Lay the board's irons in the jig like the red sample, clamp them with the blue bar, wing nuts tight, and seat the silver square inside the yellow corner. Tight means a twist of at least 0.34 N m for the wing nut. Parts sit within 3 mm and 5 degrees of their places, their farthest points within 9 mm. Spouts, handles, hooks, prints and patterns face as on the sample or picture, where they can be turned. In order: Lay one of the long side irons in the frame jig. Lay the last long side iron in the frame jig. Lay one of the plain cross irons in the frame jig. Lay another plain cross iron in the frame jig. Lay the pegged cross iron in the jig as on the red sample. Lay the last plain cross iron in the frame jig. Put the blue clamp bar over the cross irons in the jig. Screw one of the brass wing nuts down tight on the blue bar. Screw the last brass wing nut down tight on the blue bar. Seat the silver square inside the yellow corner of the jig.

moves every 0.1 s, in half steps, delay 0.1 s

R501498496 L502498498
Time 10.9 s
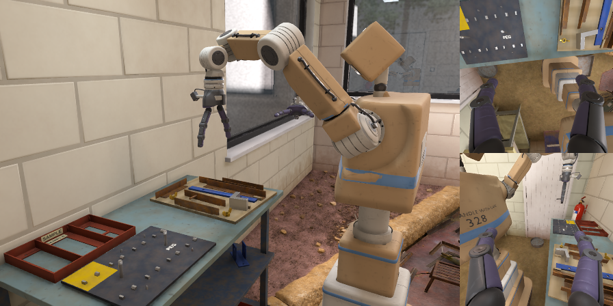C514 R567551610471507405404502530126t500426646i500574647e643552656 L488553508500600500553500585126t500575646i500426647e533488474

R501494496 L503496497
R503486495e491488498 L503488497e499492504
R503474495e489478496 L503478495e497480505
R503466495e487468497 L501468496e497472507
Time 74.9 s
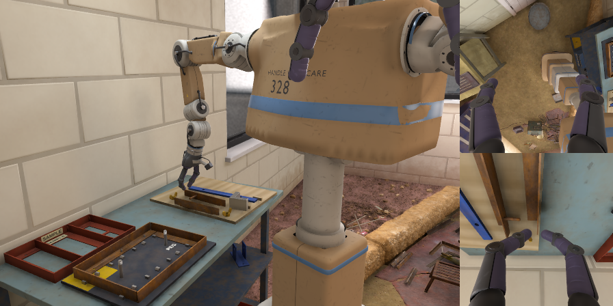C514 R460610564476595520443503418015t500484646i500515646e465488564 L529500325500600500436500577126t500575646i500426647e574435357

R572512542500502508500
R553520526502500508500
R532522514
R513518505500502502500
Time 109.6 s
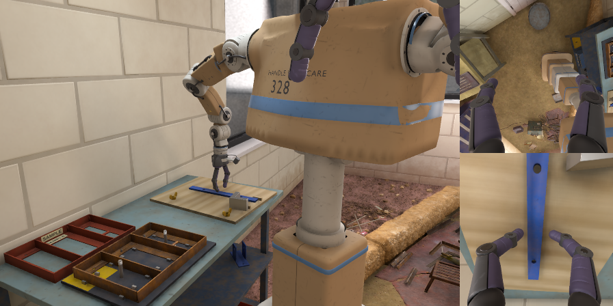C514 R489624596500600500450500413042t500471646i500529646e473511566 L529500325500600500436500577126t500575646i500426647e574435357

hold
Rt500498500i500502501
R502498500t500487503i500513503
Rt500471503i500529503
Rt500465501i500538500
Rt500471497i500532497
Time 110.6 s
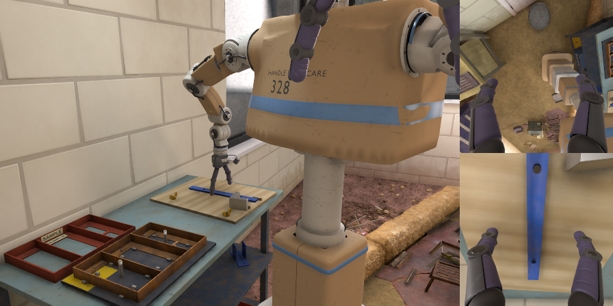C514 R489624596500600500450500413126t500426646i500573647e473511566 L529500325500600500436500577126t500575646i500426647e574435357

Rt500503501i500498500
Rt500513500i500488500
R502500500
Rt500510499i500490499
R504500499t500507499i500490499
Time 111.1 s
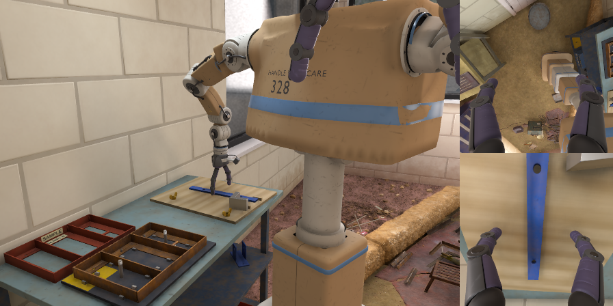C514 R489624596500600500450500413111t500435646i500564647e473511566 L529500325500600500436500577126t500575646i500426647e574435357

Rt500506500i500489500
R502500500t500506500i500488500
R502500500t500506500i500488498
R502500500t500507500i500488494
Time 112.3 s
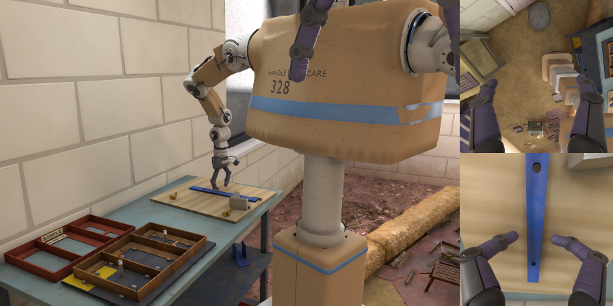C514 R489626596500600500450500413047t500466635i500529631e473513566 L529500325500600500436500577126t500575646i500426647e574435357

R504500499t500495504i500499500
R504500501t500498497
R502500502t500501495
R502500500
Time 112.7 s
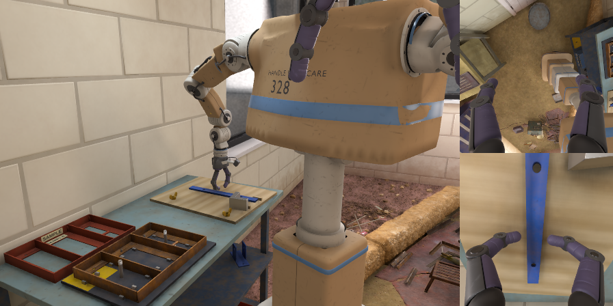C514 R490627596500600500450500413041t500467635i500525630e474513566 L529500325500600500436500577126t500575646i500426647e574435357

R502500500t500500499i500498499
Rt500502499i500501500
R502500500
hold
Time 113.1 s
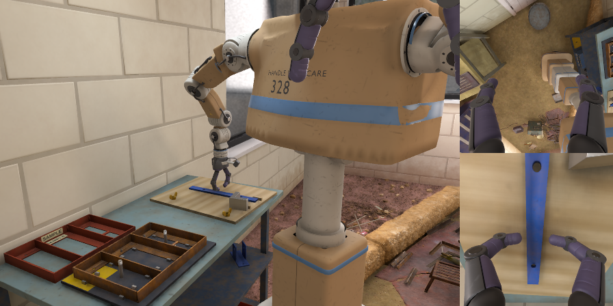C514 R489627596500600500450500413040t500470630i500526630e474514566 L529500325500600500436500577126t500575646i500426647e574435357

R502500500
hold
hold
R506508501
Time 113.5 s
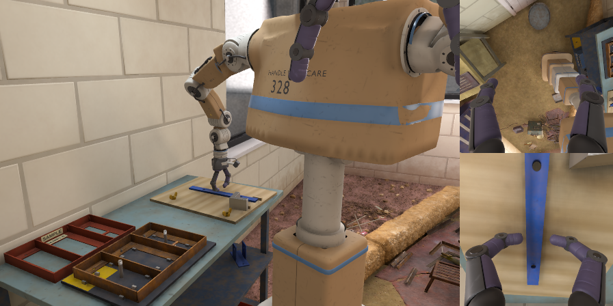C514 R489628596500600500450500413040t500472630i500528630e474514566 L529500325500600500436500577126t500575646i500426647e574435357

R509518502
R507522503
R504518501
R502514500
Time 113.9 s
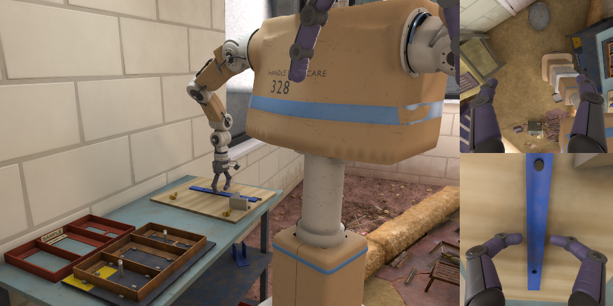C514 R490631596500600500450500413040t500472630i500528630e476518565 L529500325500600500436500577126t500575646i500426647e574435357

R502510500
hold
hold
hold
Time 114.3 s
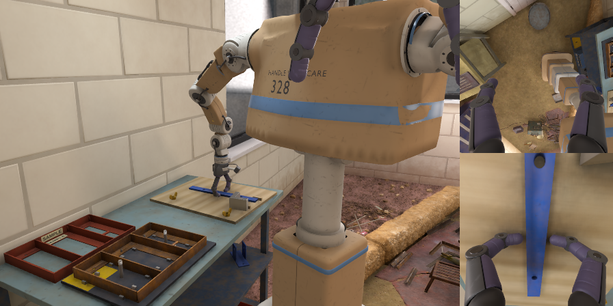C514 R490634596500600500450500413039t500472630i500528630e478520565 L529500324500600500436500577126t500575646i500426647e574435357

R502500500t500505500i500495500
hold
hold
Rt500502500i500496500
Rt500502500i500496501
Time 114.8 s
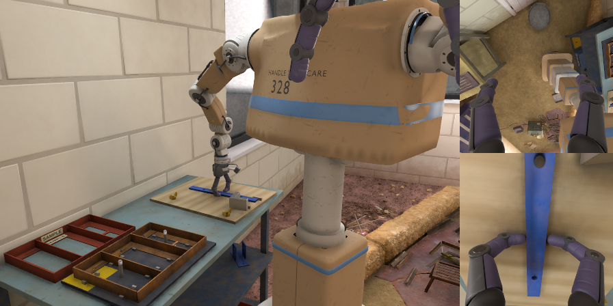C514 R490634596500600500450500413032t500476630i500524630e478520565 L529500325500600500436500577126t500575646i500426647e574435357

R502500500t500497501i500496501
Rt500497500i500496500
Rt500499500i500499500
Rt500506498i500493497
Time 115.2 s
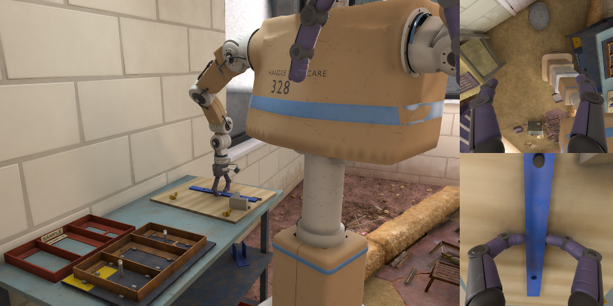C514 R490634596500600500450500413029t500475630i500521630e478520565 L529500324500600500436500577126t500575646i500426647e574435357

Rt500511496i500486493
Rt500513494i500481490
Rt500511495
Rt500512495i500481491
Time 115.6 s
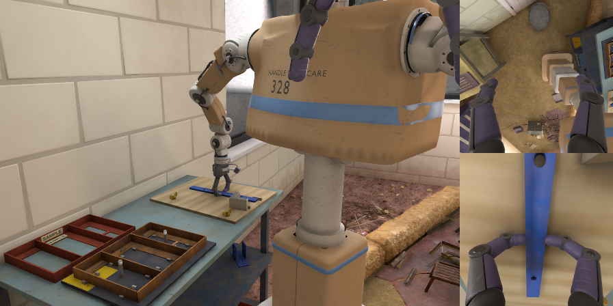C514 R490634597500600500450500413025t500478629i500520629e478520565 L529500325500600500436500577126t500575646i500426647e574435357

hold
R504492499
R504486499
R502478500
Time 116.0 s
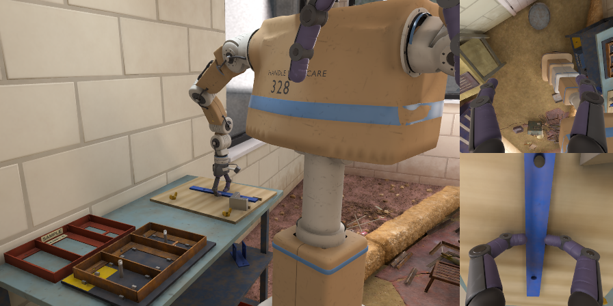C514 R490634596500600500450500413024t500478630i500519630e478520565 L529500325500600500436500577126t500575646i500426647e574435357

R502474500
R502482500
R502486500
hold
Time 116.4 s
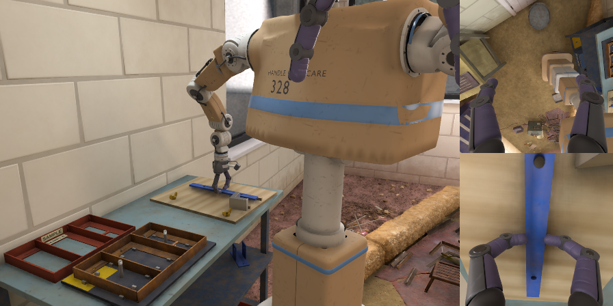C514 R490631596500600500450500413024t500478630i500519630e476517565 L529500325500600500436500577126t500575646i500426647e574435357

hold
R502480502
R500462500
R488446492500496500500
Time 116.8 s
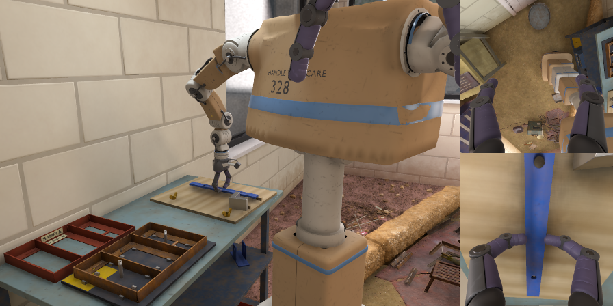C514 R490628596500600500450500413024t500478630i500519630e475515566 L529500325500600500436500577126t500575646i500426647e574436357

R471440482500490500500
R446448469500482500500
R425464455498476500500
R414478443498472500500
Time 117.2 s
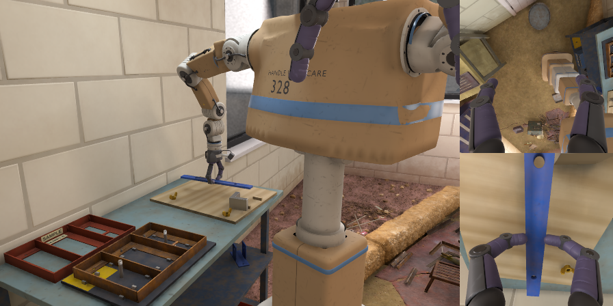C514 R481618591500600501459501409024t500478630i500519630e468502565 L529500325500600500436500577126t500575646i500426647e574436357

R413486437500470500500
R418492434500468500500
R419494429498466500500
R427494428500468500500
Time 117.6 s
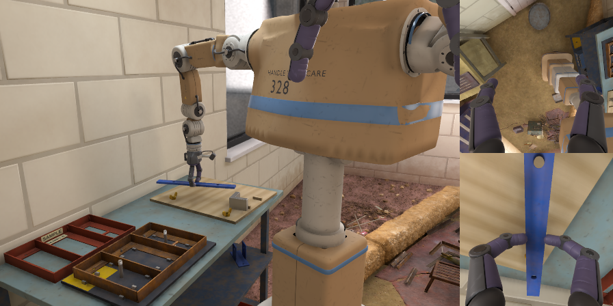C514 R462616577500600500482500402024t500478630i500519630e464491564 L529500325500600500436500577126t500575646i500426647e574435357

R430494423500468500500
R435494418500466500500
R438496413500464500500
R446496411500466500500
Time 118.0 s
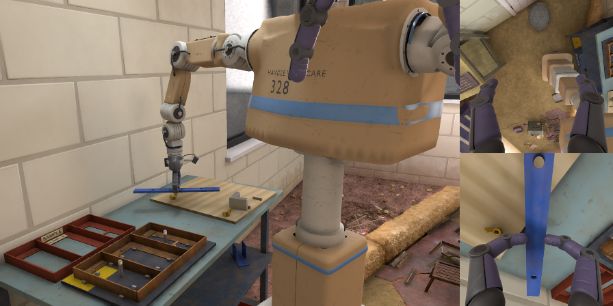C514 R446616560500600500508500400024t500478630i500519630e463491562 L529500325500600500436500577126t500575646i500426647e574435357

R452494408500466500500
R459494403500464500500
R466494401500464502500
R474494397498464502500e474542465
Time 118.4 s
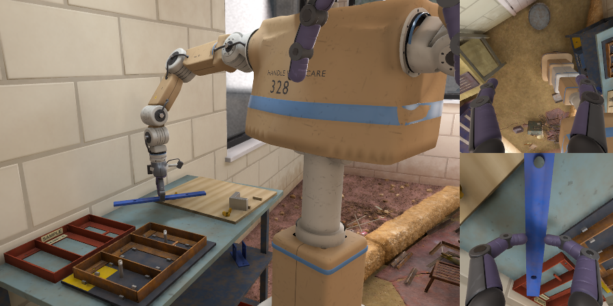C514 R436616539501600500534500406024t500478630i500519630e460499559 L529500324500600500436500577126t500575646i500426647e574435357

R482494396498464500500e468542454
R488494396500466500500
R494496397500468500500
R500494394500468500500
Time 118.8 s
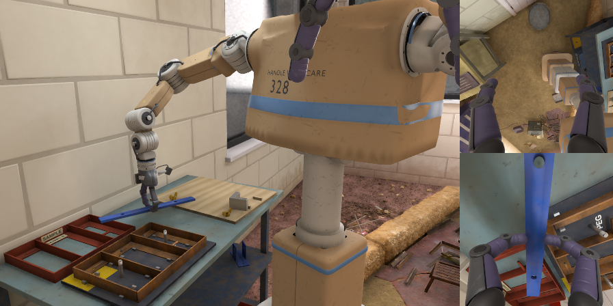C514 R432616516500600500558500418024t500478630i500519630e454507551 L529500324500600500436500577126t500575646i500426647e574435357

R505494390500466500500
R511494391500468502500
R516494394498470502500
R521496397498470500500
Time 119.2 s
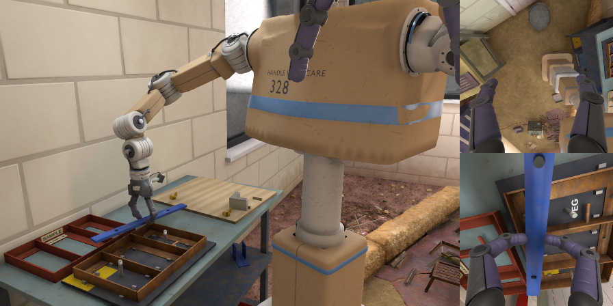C514 R433616492500600500576500435024t500478630i500519630e449516537 L529500324500600500436500577126t500575646i500426647e574435357

R523498409500474500500
R522502424500480500500
R518506443500484500500
R515510464500490500500
